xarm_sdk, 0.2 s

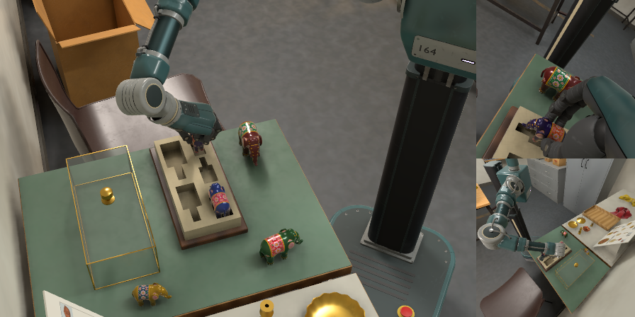R 296 -426 81, -14 -8 -99, -68 73 4, 17, tips 15 30 124, 24 62 125, 6 63 125, -10 42 56, -22 41 51. Base. Camera 1125 87 1079, -60 -30 -74, -45 90 0
arm.set_servo_cartesian([295.9, -426.5, 81.0, 177.8, -9.3, -136.9])
arm.set_gripper_position(151)
arm.move_thumb(14.9, 30.2, 124.0)
arm.move_index(23.6, 61.9, 125.4)
arm.move_middle(6.1, 62.6, 124.9)
arm.move_ring(-10.0, 42.1, 56.3)
arm.move_little(-21.8, 41.3, 51.1)
base.move(0.0, 0.0, 0.0)

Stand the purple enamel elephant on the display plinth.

arm.set_servo_cartesian([295.2, -426.7, 75.3, 177.9, -9.3, -136.9])
arm.set_gripper_position(21)
arm.move_thumb(16.0, 41.1, 121.1)
arm.move_index(22.7, 55.6, 123.6)
arm.move_middle(5.6, 57.5, 123.1)
arm.move_ring(-10.3, 42.0, 56.5)
arm.move_little(-21.0, 40.5, 51.7)
